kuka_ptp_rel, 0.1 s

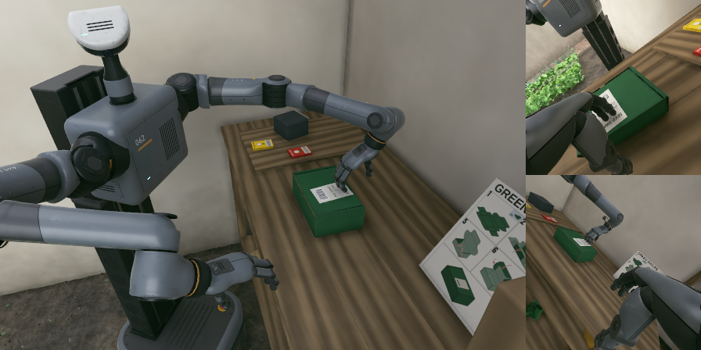R joints 31 115 -37 124 148 -30 -52, 494 -284 1013, 17 21 -96, 60 75 27, 78, tips 17 -1 123, 28 94 125, 6 94 125, -17 94 121. L joints 77 42 -68 50 107 -106 -120, 632 265 936, 10 16 -98, 83 54 17, 78, tips 17 1 123, 28 -93 124, 6 -94 125, -17 -94 121. Torso joints 637. Base. Camera 724 -692 1613, -32 76 -57, 94 35 -6

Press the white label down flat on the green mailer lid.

R: PTP_REL {A1 -0.03, A2 -0.18, A3 0.06, A4 -0.09, A5 -0.30, A6 -0.07, A7 0.24}
L: PTP_REL {A1 0.08, A2 -0.38, A3 -0.02, A4 -0.67, A5 -0.12, A6 -0.08, A7 -0.29}
L: GRIP(78.3)
